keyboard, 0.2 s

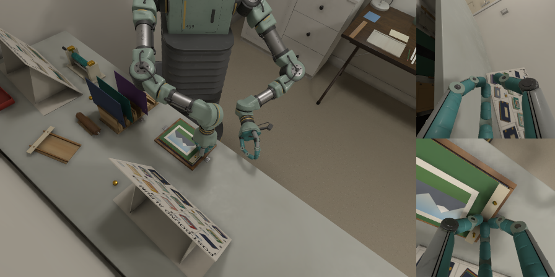R 91 924 571, 1 100 1, 78 0 -63, 4, tips 0 -14 145, 5 10 143, -5 1 141. L 298 889 538, 10 7 -99, 12 -99 -6, 11, tips 0 24 146, 7 -4 146, -7 -3 146. Base. Camera 968, 10 82 56, 99 -12 0

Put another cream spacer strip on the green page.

R> x4 L> x2
